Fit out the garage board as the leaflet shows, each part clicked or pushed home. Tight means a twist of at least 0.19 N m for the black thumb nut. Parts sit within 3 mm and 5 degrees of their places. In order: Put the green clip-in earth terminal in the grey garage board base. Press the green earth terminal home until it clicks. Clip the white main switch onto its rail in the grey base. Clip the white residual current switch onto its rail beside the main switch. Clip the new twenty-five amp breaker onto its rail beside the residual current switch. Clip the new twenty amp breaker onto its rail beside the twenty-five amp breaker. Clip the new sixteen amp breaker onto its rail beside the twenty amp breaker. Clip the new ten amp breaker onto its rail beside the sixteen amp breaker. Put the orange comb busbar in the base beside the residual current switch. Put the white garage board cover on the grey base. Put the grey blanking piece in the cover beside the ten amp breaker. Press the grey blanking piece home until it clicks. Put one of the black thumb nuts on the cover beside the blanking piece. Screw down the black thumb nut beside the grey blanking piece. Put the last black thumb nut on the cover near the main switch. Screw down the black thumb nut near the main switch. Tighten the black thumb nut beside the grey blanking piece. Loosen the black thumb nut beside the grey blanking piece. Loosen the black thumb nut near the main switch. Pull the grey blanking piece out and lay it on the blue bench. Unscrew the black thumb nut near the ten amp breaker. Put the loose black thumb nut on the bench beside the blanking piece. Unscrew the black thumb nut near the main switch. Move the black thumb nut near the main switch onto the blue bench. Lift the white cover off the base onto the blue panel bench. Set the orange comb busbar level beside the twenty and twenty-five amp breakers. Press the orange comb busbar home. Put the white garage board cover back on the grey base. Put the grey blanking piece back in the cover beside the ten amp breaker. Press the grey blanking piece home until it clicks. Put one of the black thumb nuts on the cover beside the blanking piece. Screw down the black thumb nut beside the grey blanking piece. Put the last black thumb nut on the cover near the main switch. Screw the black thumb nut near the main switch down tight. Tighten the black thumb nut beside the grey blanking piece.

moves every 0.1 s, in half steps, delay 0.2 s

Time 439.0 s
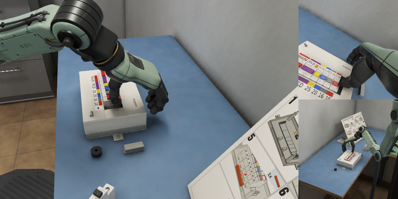C538 R493595369489598515596507527066t520514649i527599650m505598650r484599645e395558381

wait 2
Rt499503500i500497500m500497500r500497500
Rt499507500i500493500m500493500r500493500
Rt499510500i500490500m500490500r500490500
Rt500511500i500490500m500489500r500490500
Rt500510500i500490500m500489500r500490500
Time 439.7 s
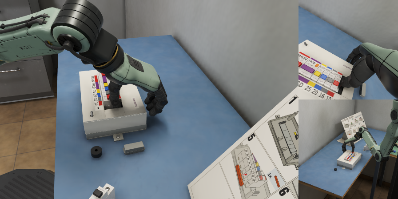C538 R493596369489598515596507527057t520518649i527594650m505594650r484594646e395558381

Rt500506499i500497499m500498499r500499500
Rt502527494i500488497m500494497r500496499
Rt504546484i500478493m501489495r500493498
R500498500t505551480i499473492m501486495
R502494499t505552480i499470491m501483495
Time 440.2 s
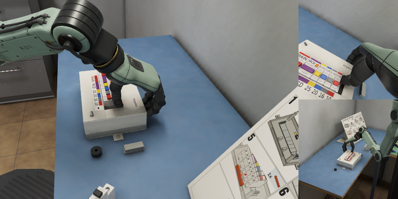C538 R493596369489598515596507527047t520522649i527588650m505588650r484588646e395558381

R502490499r501492498
hold
hold
hold
R500494500
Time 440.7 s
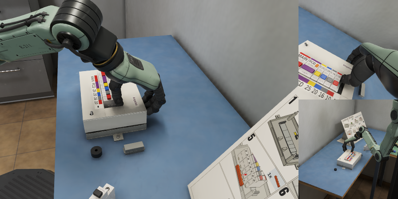C538 R493595369489598515596506528046t521522649i527587650m506588650r484587645e395558381

R500490500
R500486500
R502484499
R502484499
R502482499t503552479r500494499
R502480499
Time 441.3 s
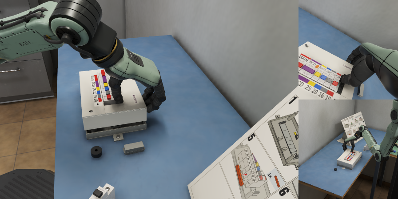C538 R493592369489598514596506528046t521522649i527587650m506588650r484587645e396558381

R502478499
R502472499
R502470499
R500480497
hold
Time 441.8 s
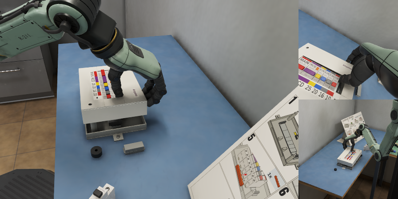C538 R493586369490598514596506528046t521523649i527588650m505588650r484587645e397557380

hold
hold
R509474505
R526452509
R564456517503498500500
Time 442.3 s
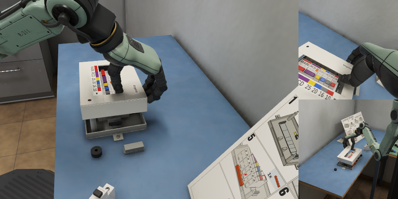C538 R493583369489598514596506527046t521523649i527588650m505588650r484588645e399557380

R601474527504498502500
R620488535505498503500
R623504535506498500500
R605524529504498499500
R584538526504500499500
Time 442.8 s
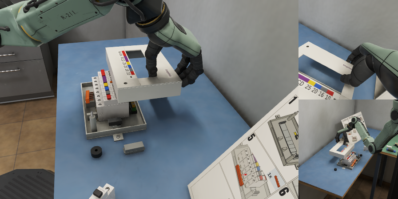C538 R520577377487598517595507529046t521523649i527588650m505588650r484588645e421547377

R568552522t502551480
R547572513502500499500
R526582507
R510570502
R500546500
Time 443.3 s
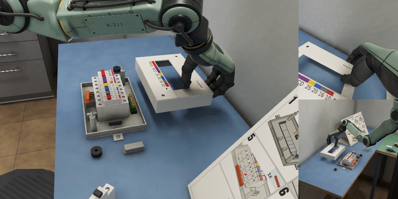C538 R536594382486597520595507531046t521523649i527588650m505588650r484588645e433538377

R497522500
hold
R499500498
hold
hold
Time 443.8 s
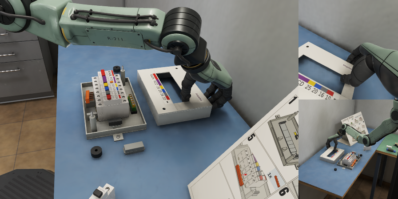C538 R536600382487597519595506530046t521523649i527588650m505588650r484588645e433538377

R500502500t500545484i500474493m500486496r501495499
R500508500t499520496i500489498m500494499r500498500
Rt501500500i500501500m501500500r499500500
Rt501500500m501500500r500501500
R498502501500500500500t501500500i500501500m500501500
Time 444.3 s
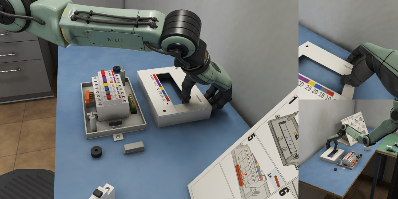C538 R536601382488597520595506530048t520521649i527588650m505588650r483588645e433538377

R498500501t500501500i500501500m500501500r500501500
R498496501t500499500i500502500m500502500r500502500
R500488500t499496499i500506500m500506500r500506500
R500470500t499492499i500509500m500509500r500509500
R499458498t499495500i500507500
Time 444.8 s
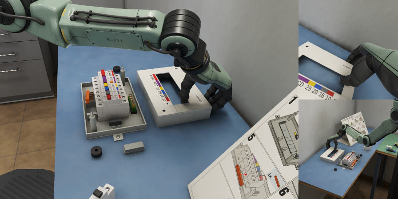C538 R536600382488597520595506530055t521518649i527592650m506592650r484592645e433539377

R499466498t499499500i500502500m500502500r500503500
R500480500m500499500
R501490502t500502500i500498500r500499500
hold
Rt500501500
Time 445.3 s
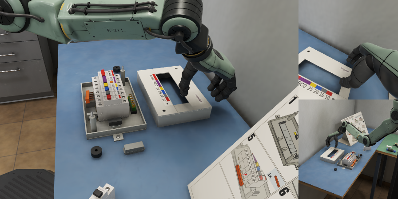C538 R536592382488597519595506530064t520514648i527598650m506598650r483598645e432539377

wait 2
Rt500497501i500504501m500494498r500499500
Rt499489502i497514502m500478487r500484496
Rt500479501i495521500m501463466r501463476
Rt500477498i494521497m502464451r503454448
Rt501484497i496514497m502482459r503471444
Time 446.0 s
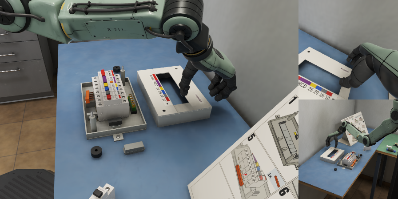C538 R536593382488597520595506530068t519507650i525608652m506581641r483586642e433539377

Rt500492498m501494477
Rm501499490r500501487
Rm500499496r500500496
Rr500500498
hold
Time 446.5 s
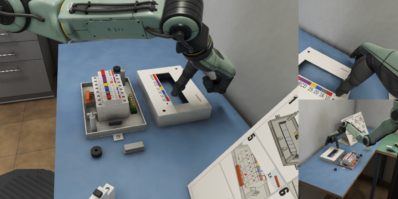C538 R536593382488597520595506530082t519487647i520624649m508553591r486549582e433539377

R500490500e500492500
R500476500e500476500
R500460500e500462500
R497450500e500458500
R497450500e500458500
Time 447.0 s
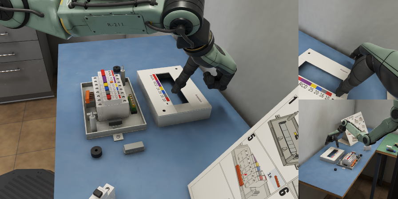C538 R536587382488597520595506530082t519487647i520623649m508553590r486548580e433534377

R500454500e500458500
R501458502e502458499
R500460500e500458500
R500468500e500458500
R500482500e500470500
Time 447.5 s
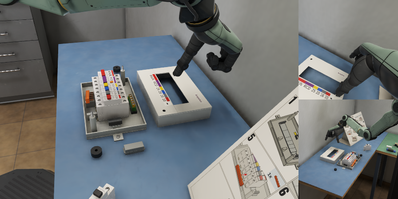C538 R536575382488597519595506530082t519487647i520623649m508553590r486548580e432522377

hold
hold
R500500500
hold
Rt500501500i499499500
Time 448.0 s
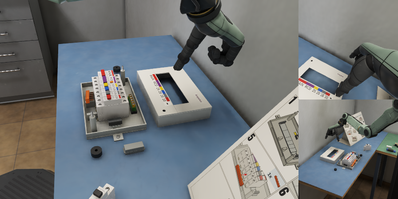C538 R536573382488597520595506530082t519487647i520623649m508553590r486548580e433519377

R483494501497490500500t500504501i499496501
R460486505490474501500t500507501i500494501
R435484510483458499500t500508501i500497500
R414484512479446497500t500506500
R399490514476438496500t500504500i500504498
R395494515475436495500i500505498
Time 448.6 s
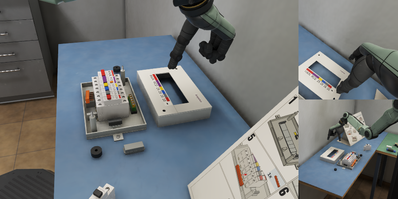C538 R526570382486599507586509551068t520495649i520612652m508553590r486548580e426524379

R392498515478436492500i500505498
R391500513478436490500t500502500i500508498
R388504510480436485500t500516501i500494501m500500498r500500498
R388508510482436484500t499500500i500507498m500500499r500500499
R389516507484436484500t500496500i500505498m500500501
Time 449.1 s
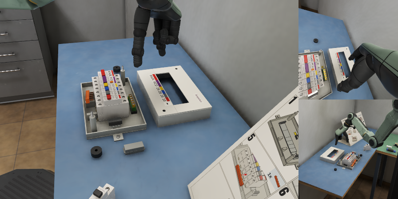C538 R497569385501598479544518588064t520499649i520613652m508553590r486548580e405535385

R389528507487438482500t500492499m500500501r500500501
R395550505490442479500
R402570504493446480500
R419578503496456485500
R442576502498468488500t500508501i499502500
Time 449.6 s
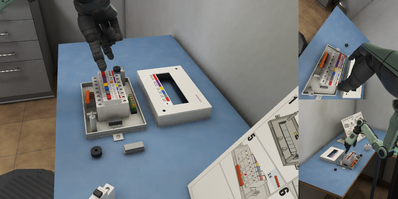C538 R469577386534591477494526596064t519499649i520612652m508553590r486548580e374542391

R464568501499480493500t501526501i500483502m500500497r500500497
R483556501499490498500t500498500i500508498m500499500r501500500
R494536500t500490499i500508497m500500501r500500501
R500514500500500500500i500511497
R500502500i500501498
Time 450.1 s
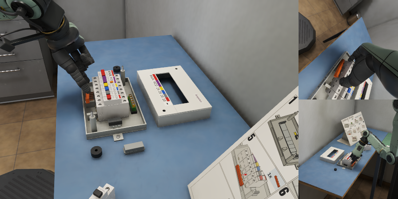C538 R458595387545588485475529593054t520508650i520611652m508552589r487548579e363542395

Rt500509501i500492502m500500499r500500499
Rt500499500i500499500m501500500r500500499
R500508503498500501500t500498500i500500499m501500500r501500500
R501522504497502503500m500500501r500500501
R501528504498504504500m499500500
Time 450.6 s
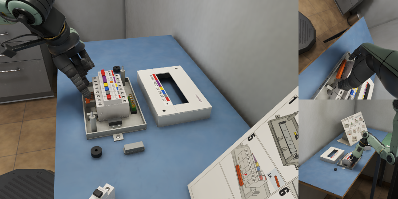C538 R458596387545588485475529593061t520502649i520612651m508553589r486548579e363542395

R500526503
R500516503498500501500
R498506501
Ri500501501
hold
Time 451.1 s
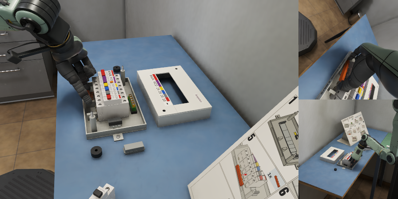C538 R458602388543589483476530592064t520499649i519613649m507553590r486548580e363542395

Rt500499500i501499501
Rt500502500i501498500
Rt500504500
Ri501498500
Rt500503500i501496500
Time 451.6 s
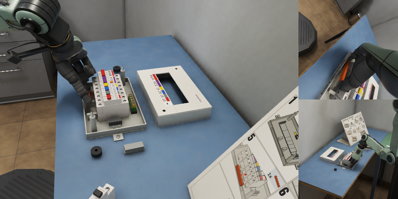C538 R458602388543589483476529593062t520501649i519612650m507553590r486548580e363542395

Rt500503500
Rt500503500i501496500
Rt500503500i501496500
Rt500503500i500495500
Ri500496500r500500499
Rt500509500i501491501m500500497r500500497
Rt500515500i501485501m501500496r500500496
Rm501500496r500500496
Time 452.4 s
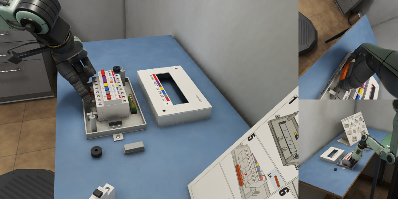C538 R458602388543589483476530592056t520505649i519607650m507553589r486548580e363542395

R500498500t501516500i502484500m500500496r500500496
R500494500m500500496r500500497
R502470499i501484500m500500496r500500497
R502438496503500500500m500500496r500501497
R506436479515500506500
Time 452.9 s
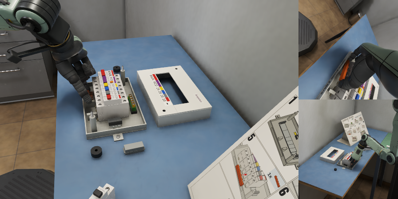C538 R458601388543589483476530592054t520506649i520606650m508553582r487549573e363542395

R512458456529498512500m500500497r500501497
R518482441536496514500m500500497r500501497
R520508439536494514500
R516528450532496513500m500501498r500501498
R508538472519498507500
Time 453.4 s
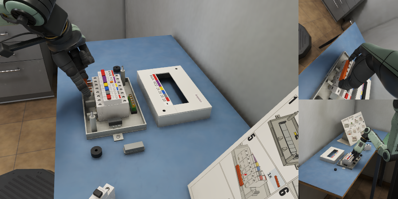C538 R460590379536593503472507596054t520506649i519605650m508553577r486550569e380542387

R501540492
R497524500
R498508501
hold
hold
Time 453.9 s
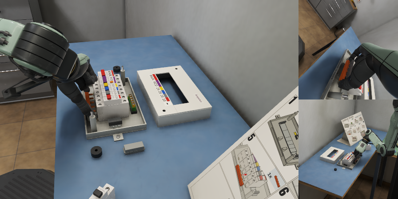C538 R462598374531594516471494595055t520506649i519605650m508554576r486551567e385540383

R503506503
R505510506497500500500
R505510506
R505508503
R507504502
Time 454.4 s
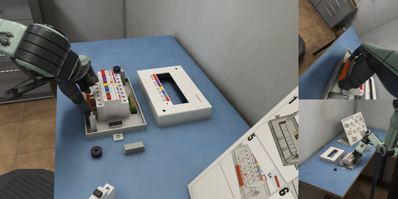C538 R462600375531594514471495596055t520506649i519605650m508554576r486551567e385541383

R508502501
hold
hold
R501502502
hold
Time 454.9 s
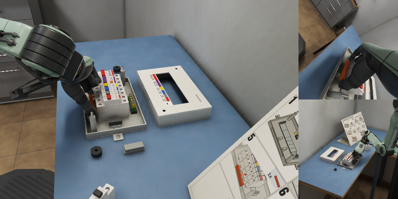C538 R464600375531594514471496595055t520506649i519605650m508554576r486551567e386540383

Rt501512500i501489500r500501500
Rt500504500i500496500r500501500
Rt500499500i500501500r500499500
Rr500499500
Rt500499500i500501500
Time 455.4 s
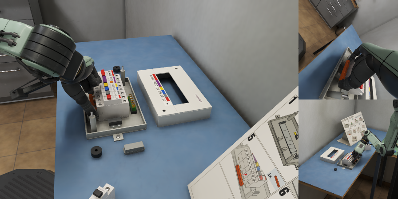C538 R464601375531594514471496596056t520505649i519606650m508554576r486552567e386540383

hold
Rt500497500i500503500
Rt500493500i500508500m500499504r500499504
Rt500493500i500508500m500499507r500499506
Rt500496500i500508499m500500507r500497508
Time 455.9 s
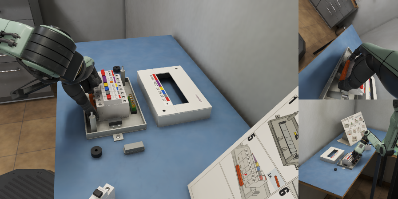C538 R464601376531594514471495596060t520502649i519609650m508554576r486551567e386540383

Ri500509499m500500507r500499507
Ri500510498m500500506r500500506
Rt500497499i500511498m500499505
Ri500512497m500500503r500500502
Rt500496499i500513497
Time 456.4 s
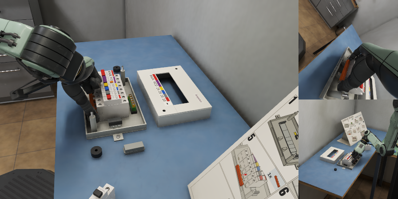C538 R464601375531594514471496596064t519498649i519610651m508553587r487549578e386540383

Rt500495499i500514497
Ri500499500
R495498497i500494502
R489496496
R481496493i500497501
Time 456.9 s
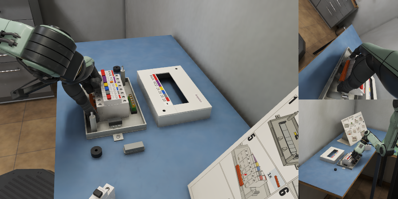C538 R464601376531594514471495596071t519496648i519620649m508553589r487548580e386540383

R471496490
R472496495t500501501
R482498500
R491500502
Rt500501500
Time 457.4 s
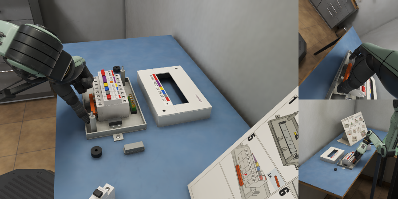C538 R458600374532594514471495596070t519495649i519616650m508553589r487548580e382541385

R500500500
hold
R498500504
R494500524
R489500543
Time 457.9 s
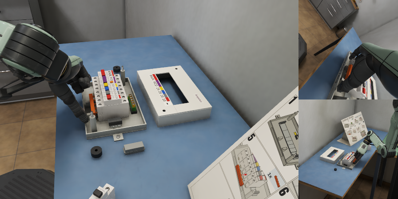C538 R457600374531594514471495596069t519496649i519616650m508553589r487548580e381541385

R488500552
R493502548
R500502531
R509502514
R512502505
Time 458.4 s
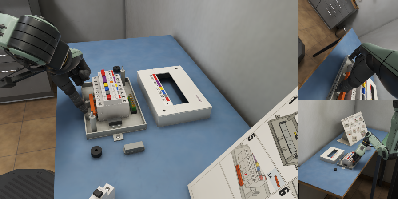C538 R455600385531594514471496596069t519496649i519616650m508553589r487548580e375542390

R511500504
R510500502
R510500502
hold
Rt497501500
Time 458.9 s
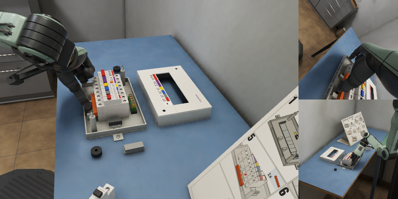C538 R458600387531594514471495596069t521496649i519616650m508553589r487548580e377542389

Rt496501500
hold
Rt495501500
Rt494501499
R504500502
R507500502t493501499
R507500502
Rt492502500
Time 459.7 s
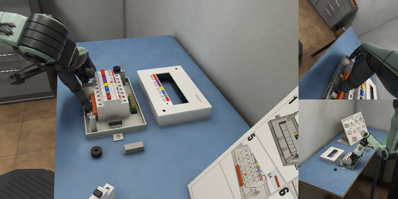C538 R458600387531594514472495596069t522496648i519616650m508553589r487548580e377542389

Rt491502500
Rt490502500
hold
Rt489502500
R496496498
R486490496t488502499
R483472496
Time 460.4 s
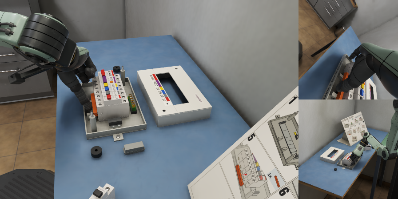C538 R458600387531594514472495596069t520497649i519616650m508553589r487548580e377542389

R486458496t494501499
R492466499t503499500
R497480500t507499501
Rt508499501
hold
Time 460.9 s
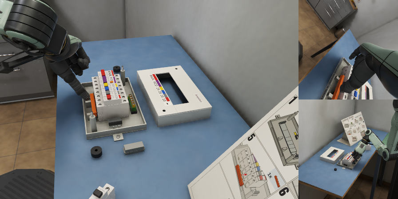C538 R455592386531594514471496596068t515497648i519616650m508553589r487548580e375542390

hold
Rt501499500m500500501
Rt500497500i502503500m499501514r500499506
Rt500494499i505506499m498511537r499501528
Rt500492499i507508499m497545554r497533559
Rt500493499m498562543r497565557
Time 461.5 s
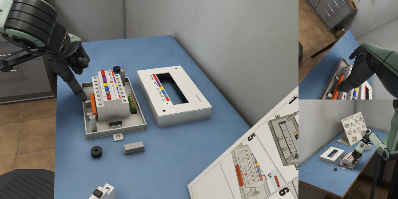C538 R455592386531594514471495596071t519495649i521618650m507552599r487547584e375542390

Rm499551519r499565533
Rm500529502r500541506
Rm500515500r500520498
Rr500512498
hold
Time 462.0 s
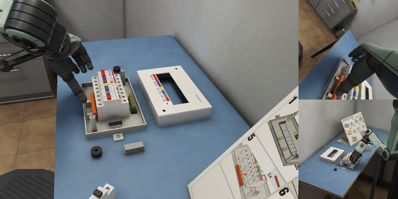C538 R455592386531594514471495596115t519487647i527625649m505619649r484617647e375542390

hold
R517478501498510504500t500508501i500497501m500497500r500496500
R540458501498522507500t500511501i500493501m500493500r500492500
R574462498497540513500t500513501i500490501m500490500r500489500
R603474495494556518500t500511500i500490500m500489500r500489500
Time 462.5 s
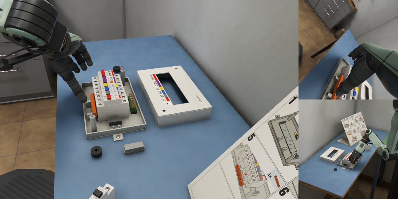C538 R458589386530595512476496597112t520492648i527623650m505623650r484624645e377542389

R620484496497564521500t500505500i500491500m500489500r500489500
R622490497500566521500t500504500i500497500m500496500r500495500
R623494494501568520500i501497500m500496500r500496500
R623498494504568520500i501498500
R623500491507568518500
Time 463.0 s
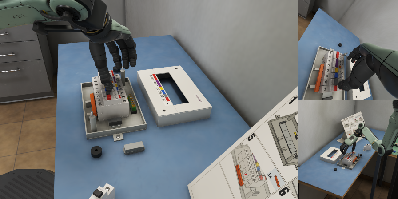C538 R486584384513599496531500595086t520504649i527610650m505609650r484609645e396538384

R623502491509566516500t500503500i500501500
R620508491513564515500t500508500i500498500m500498500
R616514489513564513500t500499500i500499500m500499500
R603520489512558511500t500497500
R588526489511548507500
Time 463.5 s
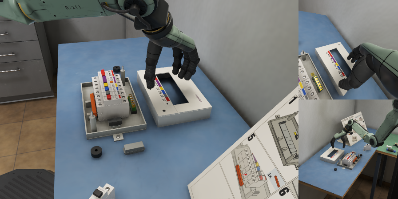C538 R519585383492600504581504559078t520510649i528607650m505606650r484607645e421527380

R559532492508534504500
R533534496504520499500
R513524500500510497500
R502510499
hold
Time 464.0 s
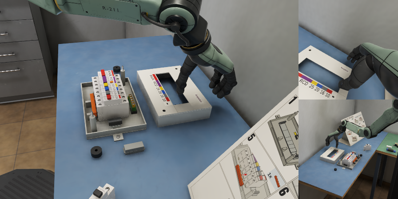C538 R536592381489598515595507529082t520506649i528607650m505606650r484607645e433519378

hold
R500518500500498500500t500501500i500501500m500499500r500499500
R498534501t500504500i500497500m500495500r500495500
R498534501t500508500i500493500m500492500r500492500
R500526500t500510500i500490500m500490500r500490500
